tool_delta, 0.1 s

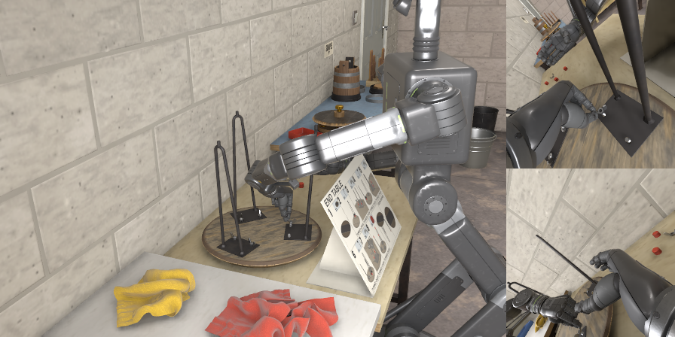R 153 663 1662, -67 -4 -74, -74 -5 67, 87, tips 15 -4 124, 21 98 125, 4 98 125, -13 98 121, -28 99 105. L 77 760 1481, 10 99 3, -47 7 -88, 0, tips 15 -41 125, 16 -55 126, 6 -44 68, -10 -41 60, -21 -41 55. Base. Camera 818, -2 37 93, 100 4 0

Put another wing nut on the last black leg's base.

R500500500500500500501t500499500i500500500m500500500r500500500l500501500 L499502503500500500500t500494498i501506498m500500500r500500500l501501501 B500500500
